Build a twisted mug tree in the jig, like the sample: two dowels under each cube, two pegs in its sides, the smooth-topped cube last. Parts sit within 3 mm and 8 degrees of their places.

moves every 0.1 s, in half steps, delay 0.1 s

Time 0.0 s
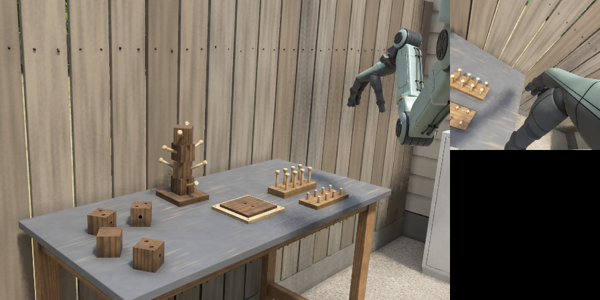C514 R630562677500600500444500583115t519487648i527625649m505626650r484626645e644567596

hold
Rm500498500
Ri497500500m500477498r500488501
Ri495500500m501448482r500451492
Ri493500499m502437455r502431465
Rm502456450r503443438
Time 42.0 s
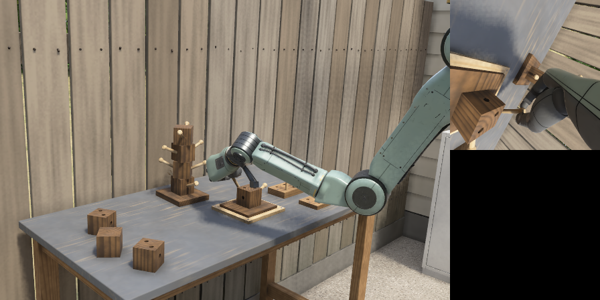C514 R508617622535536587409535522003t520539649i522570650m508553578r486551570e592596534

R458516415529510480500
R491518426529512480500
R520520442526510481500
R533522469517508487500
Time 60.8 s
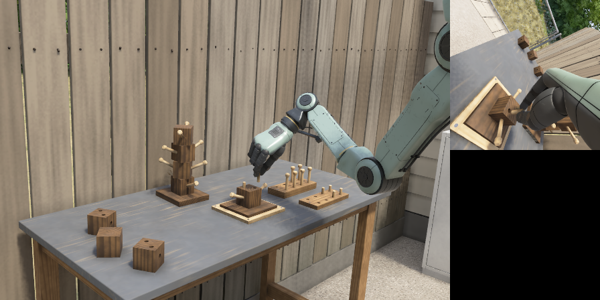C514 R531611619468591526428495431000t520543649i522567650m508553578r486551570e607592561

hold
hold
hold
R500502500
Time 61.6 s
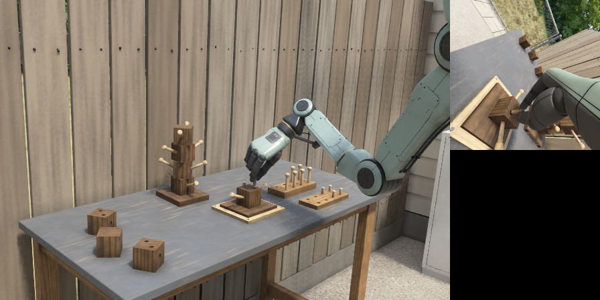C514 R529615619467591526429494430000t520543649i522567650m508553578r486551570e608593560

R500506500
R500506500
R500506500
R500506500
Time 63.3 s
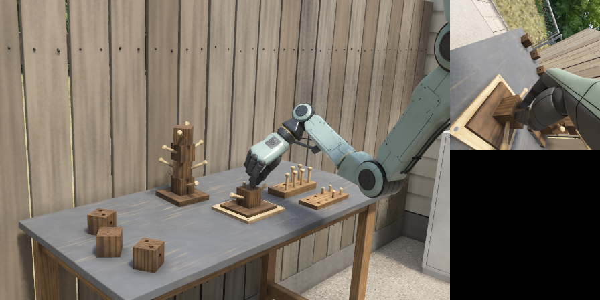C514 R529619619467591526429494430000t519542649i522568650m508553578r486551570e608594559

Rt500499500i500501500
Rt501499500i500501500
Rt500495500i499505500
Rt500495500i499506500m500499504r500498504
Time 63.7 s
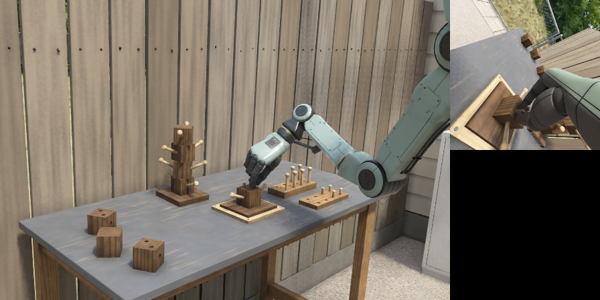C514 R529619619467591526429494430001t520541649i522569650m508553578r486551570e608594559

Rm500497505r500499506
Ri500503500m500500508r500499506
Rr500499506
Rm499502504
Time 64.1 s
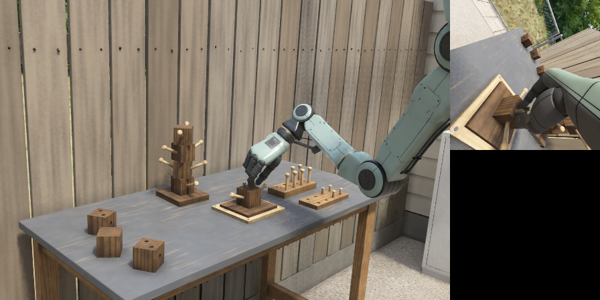C514 R529619619467591526429494430008t519536649i521575650m508551584r487550575e608594559

Rm499500503
hold
Rm500500501
R498496499t500499500i499502500r500500501
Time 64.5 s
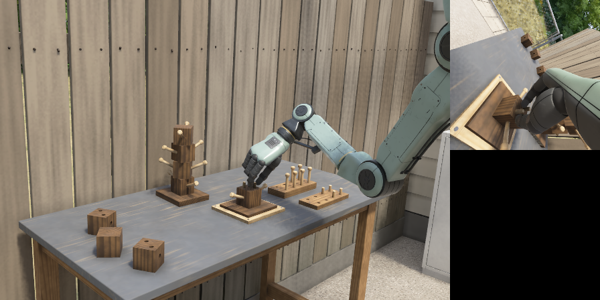C514 R529619619467591526429494430009t519536649i521576650m508552589r487549579e608594559

R497480498t500495500i499505500
R489460495502498501500t500492500i499508500
R466444486503496502500t500490500i499510500
R445440475505492503500t500489500i499511500
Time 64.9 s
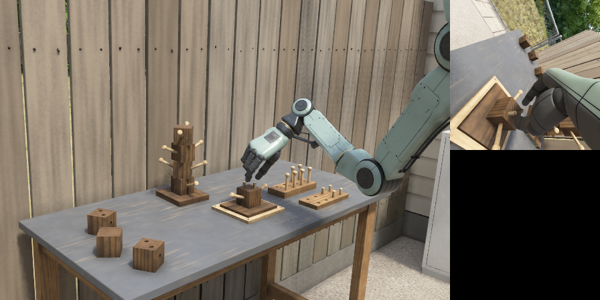C514 R527613618466590527429494429018t519530649i520582650m508552589r487549580e607593560

R429448466506490506500t500489500i499511500
R420458462505490508500t500489500i499511500
R415468459505488508500t500489500i500511500
R413472458506488509500t500491500i500509500
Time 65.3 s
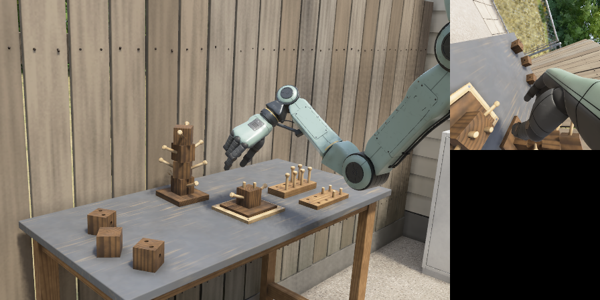C514 R511602611461588528435495424039t519516649i519597650m508552589r487549580e599589561

R415476455506490509500
R415476455505490510500
R414474456505488510500
R416472457505488508500
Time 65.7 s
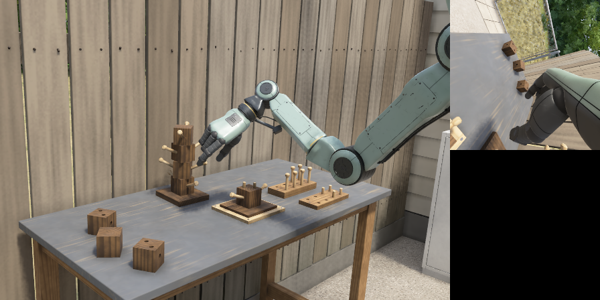C514 R491596601453584528442494419050t519509649i519603650m508552589r487549580e589586559

R415472459505488508500
R415472459506488509500
R415472459506490509500
R416474457506490509500
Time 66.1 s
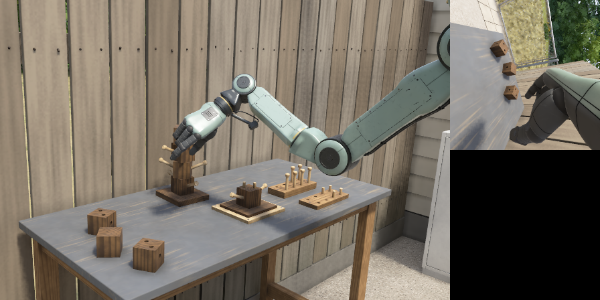C514 R474591593447580527449495414050t519509649i519604650m508552589r487549580e578579558

R414474456506488509500
R414474456506488509500
R416474457506490509500
R416474457506490509500
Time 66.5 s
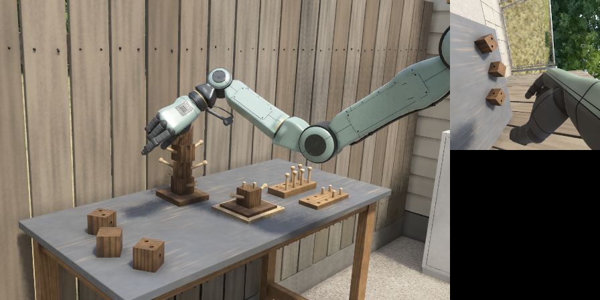C514 R452584582440576526458497409050t519509649i519604650m508552589r487549580e566570556

R415472459505488510500
R415472462504488509500
R419474464505490508500
R424474463506490509500
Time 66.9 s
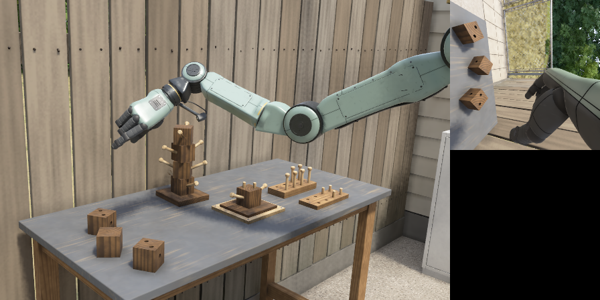C514 R432578572433571523466498406050t519509649i519604650m508552589r487549580e554557554

R438480467505492508500
R456484475504494505500
R477490488
R494496499501500503500
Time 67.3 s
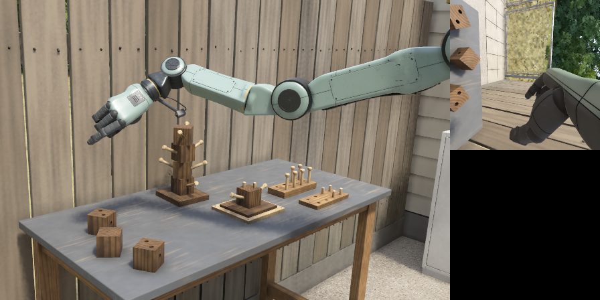C514 R420574565429568522471500404050t519509649i519604650m508552589r487549580e545542552

hold
hold
hold
R500506500
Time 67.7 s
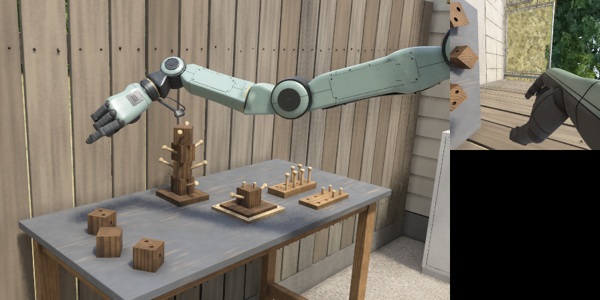C514 R420574566429567522471500404050t519509649i519604650m508552589r487549580e545541551

R500514500e499512502
R500526500e499526502
R500536500e499536502
R500544500e500538500
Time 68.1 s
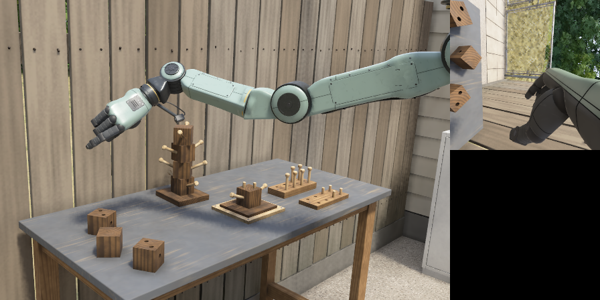C514 R420578566429567522471500404050t519509649i519604650m508552589r487549580e545544551

R500546500e500538500
R502540501e500538500
R502534501e499536502
R500532500e499534502
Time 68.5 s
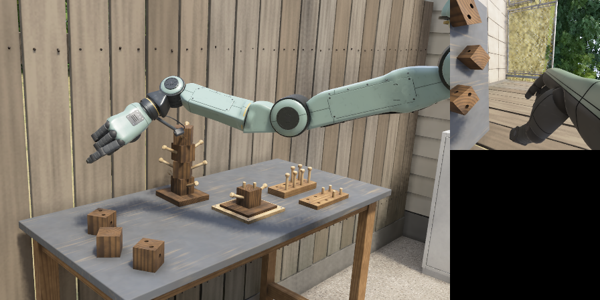C514 R420588566429567522471500404050t519509649i519604650m508552589r487549580e545552551

R500536500e499534502
R500534500e499534502
R500532500e499534502
R500532500e499536502
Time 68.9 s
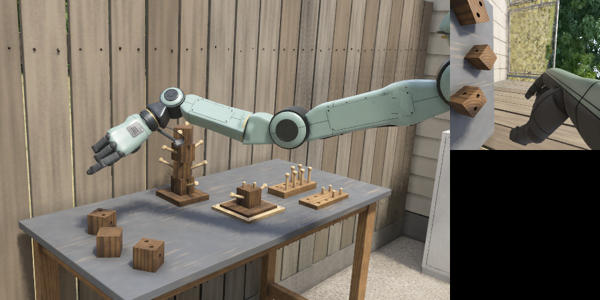C514 R420595566429567522471500404050t519509649i519604650m508552589r487549580e545560551

R500538500e500538500
R500538500e500538500
R500538500e500538500
R502536501e500538500
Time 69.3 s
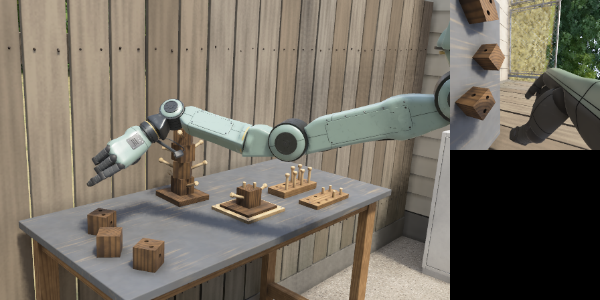C514 R419604566429567522471500404050t519509649i519604650m508552589r487549580e545568551

R502534501e500536500
R500534500e499534502
R500536500e499536502
R500536500e500538500
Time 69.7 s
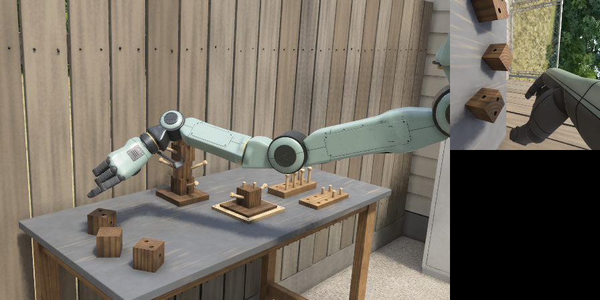C514 R420612566429567522471500404050t519509649i519604650m508552589r487549580e545576551

R500536500e500538500
R500538500e500538500
R500536500e500538500
R500526500e499536502
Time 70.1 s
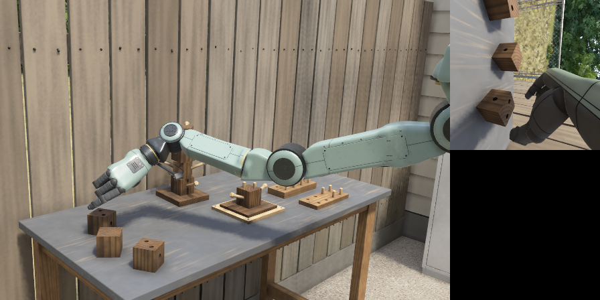C514 R420620566429567522471500404050t519509649i519604650m508552589r487549580e545585551

R500516500e499526502
hold
hold
hold
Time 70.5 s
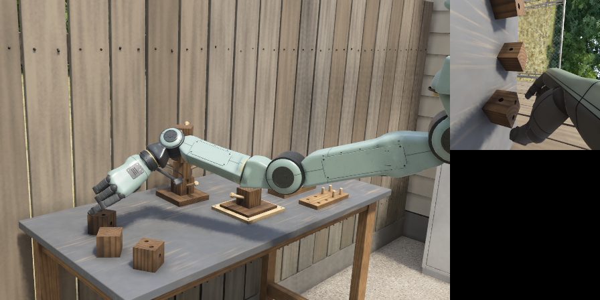C514 R419623566429567522471500404050t519509649i519604650m508552589r487549580e545591552

hold
hold
R503506499
R504508498
R501506498
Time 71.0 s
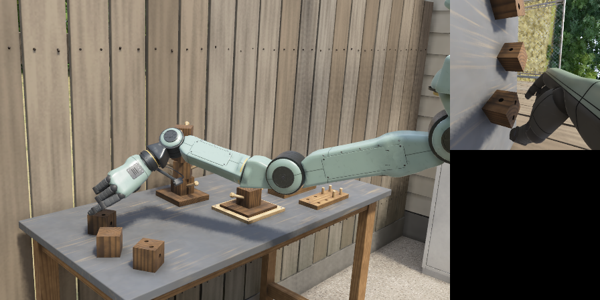C514 R419623566429567522471500404050t519509649i519604650m508552589r487549580e545591551

hold
hold
hold
R500512500t500502500i500498500
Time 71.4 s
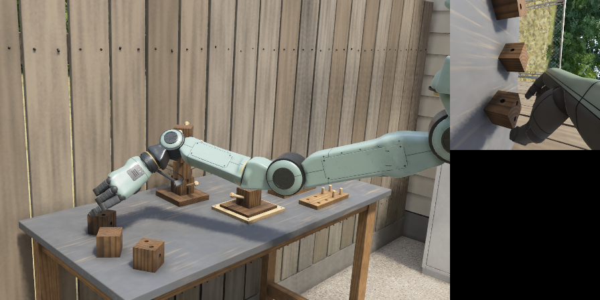C514 R420624565429567522471500404050t519509649i519604650m508552589r487549580e545591551

R500522500t500504500i500497500
R500528500i500497500
R500526500t500503500i500496500
R502522501t500503500i500496500
